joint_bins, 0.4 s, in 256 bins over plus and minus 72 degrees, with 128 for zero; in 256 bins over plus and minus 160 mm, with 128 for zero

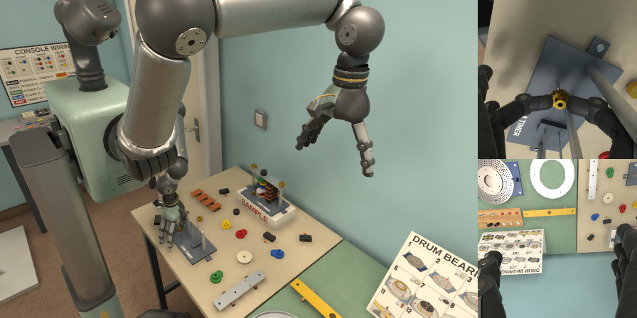R joints 7 147 -8 97 -84 56 2, 353 -529 625, 0 0 -100, 0 100 0, 126, tips 0 -75 145, 23 74 147, 0 74 147, -23 74 147. L joints 69 6 -125 116 -65 -40 39, 242 30 48, 8 -2 -100, 94 33 7, 13, tips 0 19 129, 23 -79 145, 0 -12 131, -23 -78 145. Torso joints 938. Base. Camera -138 -809 939, 54 65 -53, 77 -64 0

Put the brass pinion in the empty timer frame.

128 128 128 128 128 128 128 255 128 128 128 128 128 128 128 128 128 128 128 128 127 129 127 126 131 128 124 0 128 128 128 128 128 128 128 128 128 128 128 128 128 128 128 128
